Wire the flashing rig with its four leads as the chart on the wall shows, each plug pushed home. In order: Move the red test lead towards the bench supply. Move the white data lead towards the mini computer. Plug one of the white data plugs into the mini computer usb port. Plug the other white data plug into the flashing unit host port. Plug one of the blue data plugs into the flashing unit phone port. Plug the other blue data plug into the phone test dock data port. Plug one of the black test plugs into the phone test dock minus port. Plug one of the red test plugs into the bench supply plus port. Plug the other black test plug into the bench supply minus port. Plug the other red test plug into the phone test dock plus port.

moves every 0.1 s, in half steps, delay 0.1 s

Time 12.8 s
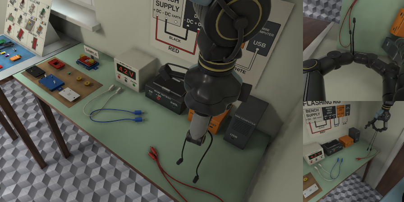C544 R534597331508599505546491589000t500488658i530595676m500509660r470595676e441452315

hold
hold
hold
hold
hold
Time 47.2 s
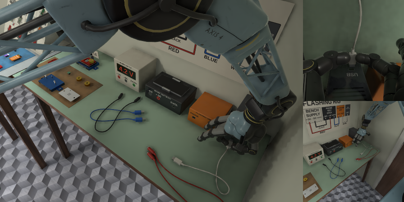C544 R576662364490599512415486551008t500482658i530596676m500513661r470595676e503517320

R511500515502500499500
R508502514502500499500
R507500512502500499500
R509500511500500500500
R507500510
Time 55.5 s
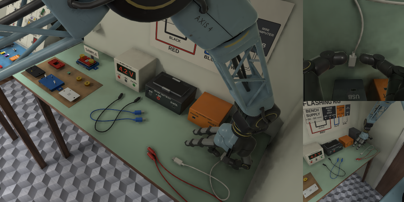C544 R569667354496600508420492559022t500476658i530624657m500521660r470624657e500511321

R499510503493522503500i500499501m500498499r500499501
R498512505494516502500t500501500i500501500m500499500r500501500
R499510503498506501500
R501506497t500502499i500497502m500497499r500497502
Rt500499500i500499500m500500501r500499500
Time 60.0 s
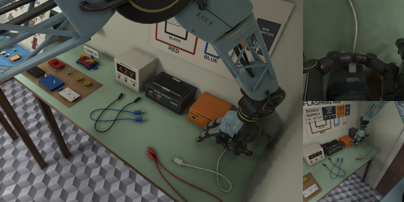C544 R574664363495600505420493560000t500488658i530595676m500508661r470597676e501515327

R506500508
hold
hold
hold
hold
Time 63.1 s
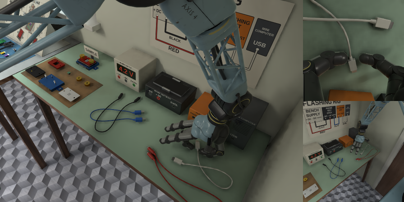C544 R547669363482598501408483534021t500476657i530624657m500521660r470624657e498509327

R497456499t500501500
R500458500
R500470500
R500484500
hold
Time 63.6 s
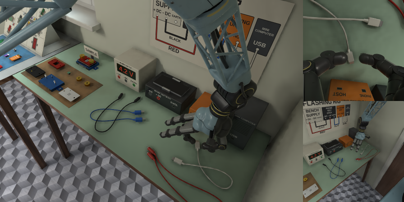C544 R547659363482598501407483534021t500477658i530625657m500521660r470624657e495503325

hold
hold
R496500495501490502500t500498500m500502500
R486500488503478501500t500496500m500505500
R473500479503462501500
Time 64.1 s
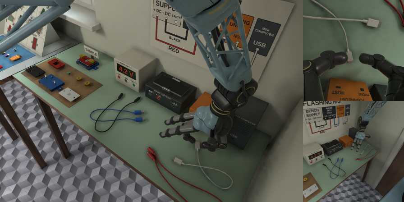C544 R547659363481598500406482530022t500476658i530625657m500522660r470624657e495502325

R463500470504446500500t500497500m500503500
R455500467504436500500
R453500462503430501500
R452500464503432503500e498486455
R458502468503440503500e507500431
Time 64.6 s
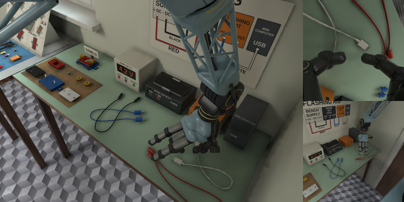C544 R536659355483598494404482478029t500473658i530625657m500525660r470624657e493498318

R474514476501462502500e516516436
R489524490501482502500e521528458
R496520500e515522480
R498508501e506510493
Re502502499
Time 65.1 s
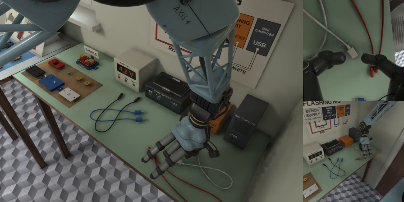C544 R532662351483598492413481455029t500473658i530625657m500525660r470624657e496501306

hold
R502500499500498500500
R507502491500494500500
R512502482498490501500
R518504471498484501500e509516470
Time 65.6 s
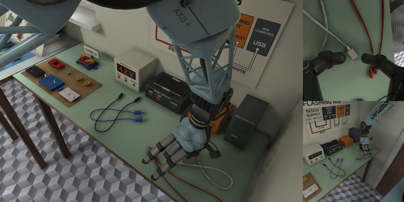C544 R532663350483598491414481453029t500473658i530625657m500525660r470624657e497502305

R524504466499478503500e514526451
R524508466499478503500e517532443
R520512472498484501500e516532452
R509518485500492500500
R502518495500496500500
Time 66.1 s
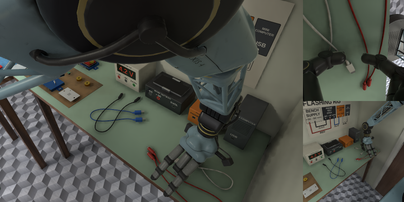C544 R537665342483598487423479440029t500473658i530625657m500525660r470624657e500508294

R501518502
R501516502
hold
Rt500499500
hold
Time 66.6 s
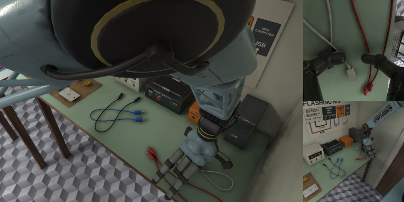C544 R538668342484598487423479439029t500473657i530625657m500525660r470624657e501511294

hold
hold
Rt500498501
R500504500
R502504504t500498502
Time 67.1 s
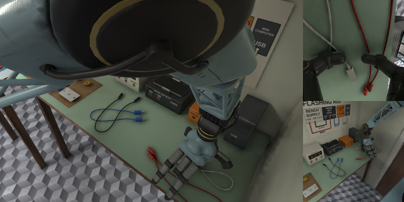C544 R538668342484598487423479439029t500473657i530625657m500525660r470624657e501511294

R503504507
R503502512
R500502511
R499504507t500497502
R499504503
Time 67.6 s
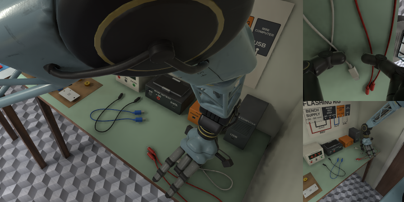C544 R538668344484598487423480440029t500473658i530625657m500525660r470624657e502512295

hold
Rt500497502
hold
R500504504t500496502
R501502508
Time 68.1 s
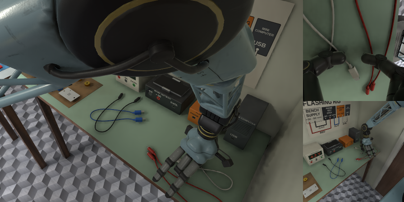C544 R538668344484598487423480440029t500473658i530625657m500525660r470624657e502512295

R500502511
R500502511
R500502511
hold
hold
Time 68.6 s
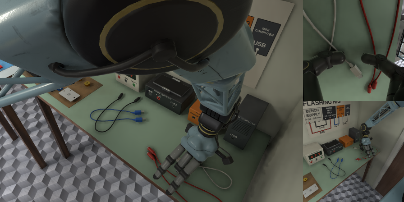C544 R539668346484598487423479440030t500472658i530625657m500525660r470624657e502512296

hold
R497506499504500494500
R497508497510500487500
R497508497512500486500
R497510499510500489500
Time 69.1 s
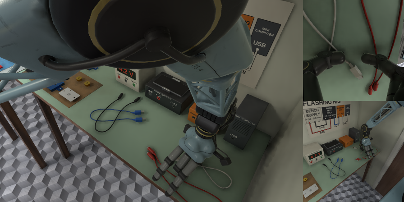C544 R539668346490599492422487439031t500472658i530625657m500525660r470624657e501510295

R499508503506500493500
R501506506
R502504510
R502504510
hold
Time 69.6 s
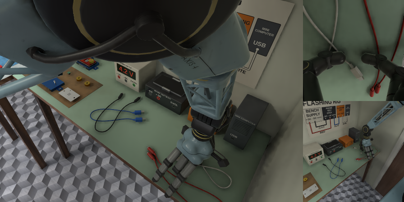C544 R539669346494600495422492438030t500472657i530625657m500525660r470624657e500508295

hold
hold
R499490503
R496474506
R489468516502500499500
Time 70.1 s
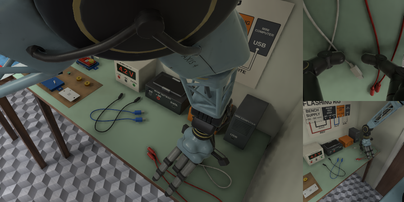C544 R539668347494600495422492438031t500471659i530625657m500525660r470624657e500507295

R482470523t500501500
R477484527501500497500t500502499
R477498527501500497500
R485502520
Rt500501499
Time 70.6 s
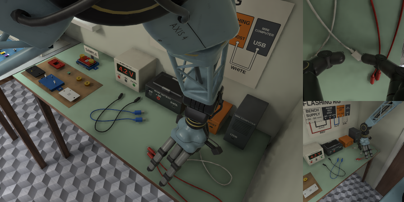C544 R534663353496600496421494438031t500471659i530625657m500525660r470624657e497502298

R500500500
hold
R500502500502500499500
R506512498503500497500
R509524496506500493500
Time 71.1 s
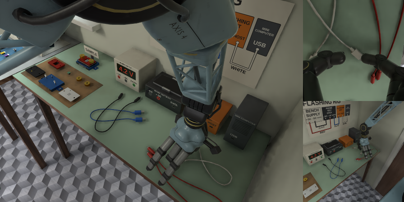C544 R534664353496600497421495438030t500472658i530625657m500525660r470624657e497502298

R509532496506500493500
R504528500
R502518504
R501508508
R503500512
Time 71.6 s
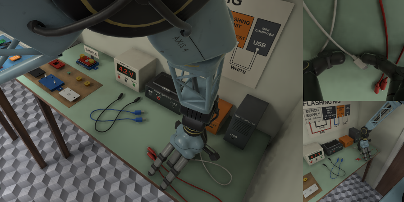C544 R536670353500600500421500438030t500472658i530625657m500525660r470624657e498505299

R501498513
R500496515
R500496515
R502494514
R501494513
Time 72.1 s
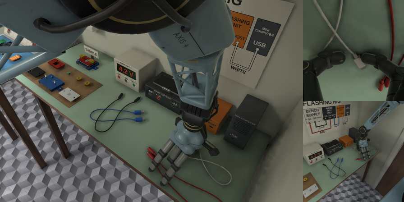C544 R536669357500600500421500438030t500472658i530625657m500525660r470624657e499505301

R502494514
R500494515
R500496515
R501496513
hold
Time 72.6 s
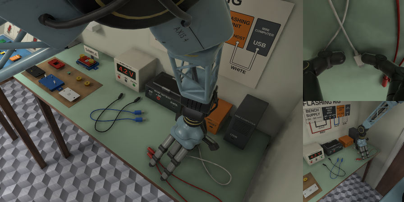C544 R537668360500600500421500438030t500472658i530625657m500525660r470624657e499505303

hold
hold
R501498497497488503500t500501500m500498500
R502498495492474508500t500504500m500495500
R501498493488460512500
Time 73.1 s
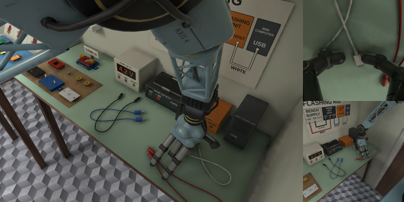C544 R537667361498600498425498434029t500472658i530625657m500525660r470624657e499506303

R501502493484456513500t500504500m500495500e520542487
R501510497489468509500t500504500e521544484
R503516497493484505500m500496500e516536487
R499512498t500503500m500495500e508520494
R498506501t500504500m500495500
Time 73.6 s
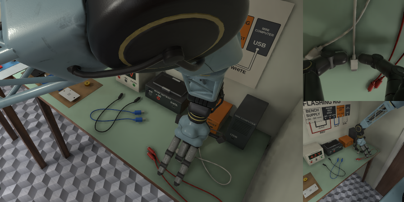C544 R537669359492599489445486417017t500478658i530625657m500518660r470624657e503514300

Rm500495500
Rt500503501m500495500
Rt500503500m500495500
Rt500504500m500495500
Rt500504500m500495500
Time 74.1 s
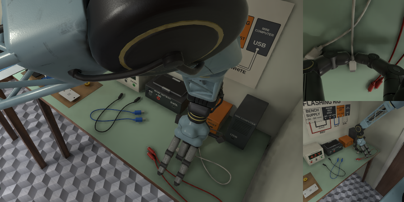C544 R537669359492599489445486418006t500482657i530625657m500511660r470624657e504515299

Rt500504501
Rt500504501
R500500500t500504501
R500496500t500501499i500499501m500496498r500499501
R500490500t500502498i500495504m500493496r500497503
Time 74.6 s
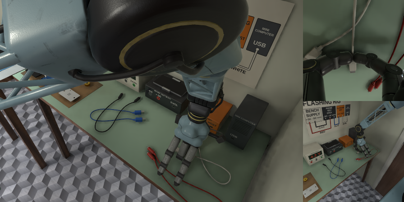C544 R537669359492599488445486418000t500487658i530625657m500508661r470624657e504515299

R500478500t500502498i500493506m500492496r500495505
R500472500t500503498i500492506m500492496r500492506
R498480501t500504498i500492506m500492496r500492506
R498492501i500492506r500492506
R500498500i500492505r500492505
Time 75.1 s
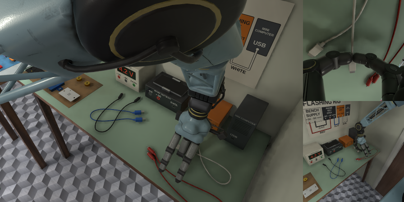C544 R537665359492599488445486418000t500486658i530615664m500507661r470616664e502512299

Ri500492505m500492495r500492505
Ri500492505r500492505
Ri500492505r500492505
R502498499500504500500t500507496m500487492
R508494499500512500500t500508496i500498502r500497502
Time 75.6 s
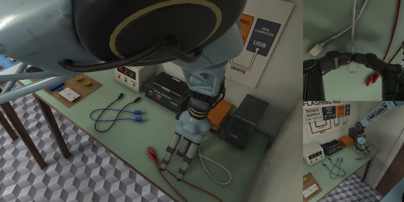C544 R537665359492599488445486418000t500486658i530604672m500507661r470604671e502512299

R518488497500526500500t500508495i500501499m500486491r500501500
R527482497503542501500t500509495i500503498m500485491r500502499
R535478496503556501500m500485490r500502499
R541476495503564501500m500484490
R543480494503568501500t500510494m500483489
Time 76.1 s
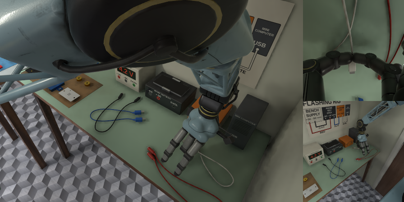C544 R543661358488599493421486441000t500486658i530604671m500507661r470604671e502511297

R545488494503570501500t500511494i500499501r500499500
R544494492504570498500t500511493m500482488
R543498494504568498500
R543500494504568498500t500512493i500498501m500480487r500498501
R543502494504570498500t500513492i500497501m500480486
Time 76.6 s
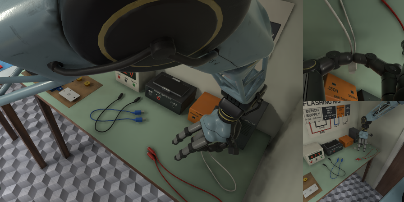C544 R555658357487599503401487498000t500486658i530604672m500507661r470603672e502511296

R543504494502570499500i500497502m500479485r500497502
R543502494502570499500
R544508501503562497500t500514491i500497502m500477484r500497502
R547514512503550497500
R541520524501532497500t500515491i500497501m500476483r500497502
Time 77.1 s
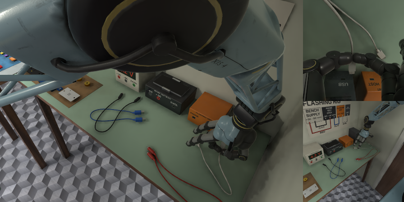C544 R566660357493599512417487554000t500486658i530600674m500506661r470600674e502512298

R531518526499514498500t500516490i500497501m500476482r500497501
R517512519
Ri500498501m500475482r500497501
R502500504
hold
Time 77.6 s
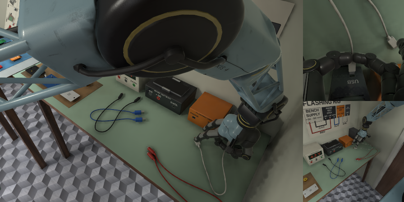C544 R572663361494599512423488562000t500486658i530596675m500506661r470596675e505518303

hold
hold
R504502505503498503500
R511506510505496507500
R512506512505496507500i500499501m500475481
R509502511
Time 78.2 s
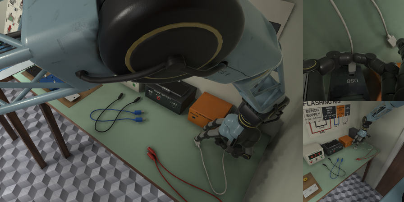C544 R573663362492599514422485561000t500486658i530596676m500506661r470595676e506520302

R507498510
R504500509
R505500507
hold
hold
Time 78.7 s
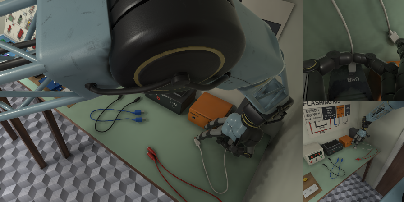C544 R574664364490598515422483560000t500487658i530595677m500506661r470595676e507523303

hold
R502496504
R499494503501500502500
R499492503
R500494504503500501500
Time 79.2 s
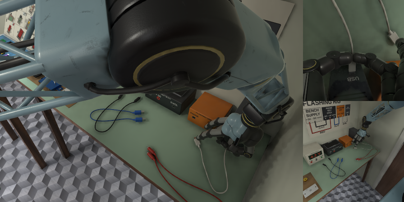C544 R574664364490598515422483560000t500487658i530595677m500506661r470595676e507523302

R502494506
R502494506
R503494507
R503494507502498499500
R505494507
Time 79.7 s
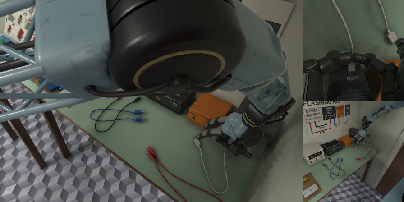C544 R574663364489598516422482560000t500486659i530595677m500506661r470595676e507523302

hold
hold
hold
R502496506501500497500
R503498507500498496500
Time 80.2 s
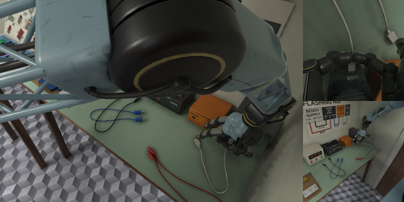C544 R574663364489598516422482559000t500486659i530595677m500506661r470595676e507523302

hold
R506496508
R507496510
R507496510504498498500
hold
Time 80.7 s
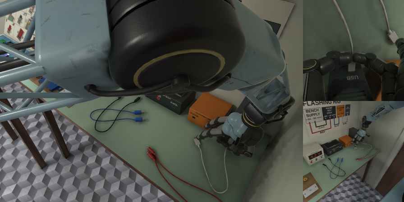C544 R574663364490598515421483559000t500486659i530595677m500506661r470595676e507523302

hold
hold
R507496510503498497500
R508494514505498496500
R509494516505496496500
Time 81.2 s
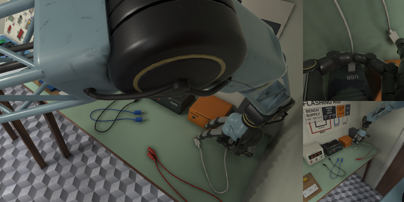C544 R575663365491598517420483557000t500486659i530595677m500506661r470595676e507523301

R508496514505496496500
R508494514507496495500
R509494516
R509494516503498497500
R508494514
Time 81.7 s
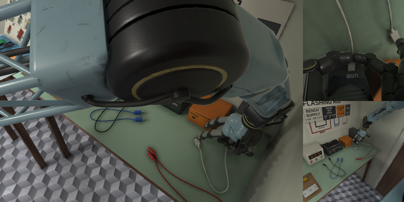C544 R575664365492598520419482555000t500486659i530595677m500506661r470595676e507524299

R505494511
R502494506
R500496504
R498496501
hold
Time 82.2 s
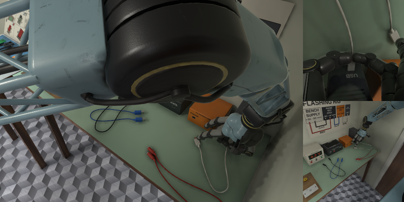C544 R575663365493598520418483555000t500486659i530595677m500506661r470595676e507523299

hold
hold
R502498506504496498500
R506498508505494496500
R507496510505494496500
R508496514505496496500
